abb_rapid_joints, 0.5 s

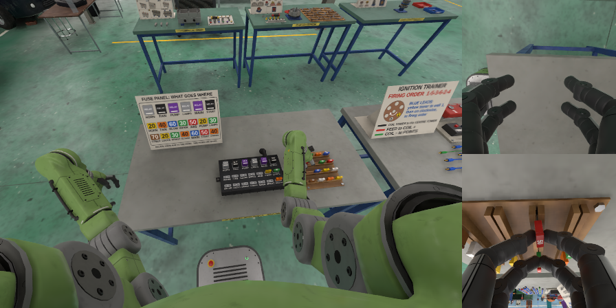R joints 17 16 6 74 114 103 131, 515 -470 48, 0 -57 -82, 100 0 0, 4, tips 19 -9 146, 18 11 146, -18 6 146, -18 -5 146. L joints 38 -14 73 46 132 131 -86, 416 462 130, 0 0 -100, 100 1 0, 60, tips 19 38 147, 18 -38 147, -18 -37 147, -18 38 146. Torso joints 825. Base. Head -7 56. Camera 104 -8 810, 55 -7 -83, -12 -99 0
T_ROB_R: MoveAbsJ [16.6,16.4,5.6,74.2,114.4,103.4,130.6], vmax, fine, tool0;
T_ROB_R: g_MoveTo 3.5;
T_ROB_R: Set_thumb [18.5,-8.8,146.4];
T_ROB_R: Set_index [18.4,10.7,146.2];
T_ROB_R: Set_middle [-18.4,5.7,145.7];
T_ROB_R: Set_ring [-18.4,-5.5,145.8];
T_ROB_L: MoveAbsJ [38.4,-14.3,73.0,45.6,132.2,131.3,-86.0], vmax, fine, tool0;
T_ROB_L: g_MoveTo 59.5;
T_ROB_L: Set_thumb [18.8,37.7,146.5];
T_ROB_L: Set_index [18.4,-37.8,146.7];
T_ROB_L: Set_middle [-18.4,-37.5,146.7];
T_ROB_L: Set_ring [-18.4,37.8,146.5];
Set_torso [825.3];
Set_base [0.0,0.0,0.0];
Set_head [-6.9,55.9];

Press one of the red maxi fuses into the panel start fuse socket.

T_ROB_R: MoveAbsJ [16.3,14.7,9.0,78.0,111.4,109.8,124.8], vmax, fine, tool0;
T_ROB_R: g_MoveTo 0.0;
T_ROB_R: Set_thumb [18.5,16.2,131.4];
T_ROB_R: Set_index [18.4,-24.3,124.2];
T_ROB_R: Set_middle [-18.4,-26.3,123.7];
T_ROB_R: Set_ring [-18.4,26.5,123.8];
T_ROB_L: g_MoveTo 59.9;
T_ROB_L: Set_thumb [18.9,38.4,146.5];
T_ROB_L: Set_index [18.4,-38.5,146.4];
T_ROB_L: Set_middle [-18.4,-37.2,146.7];
T_ROB_L: Set_ring [-18.4,38.2,146.5];
Set_base [-0.1,0.1,0.0];
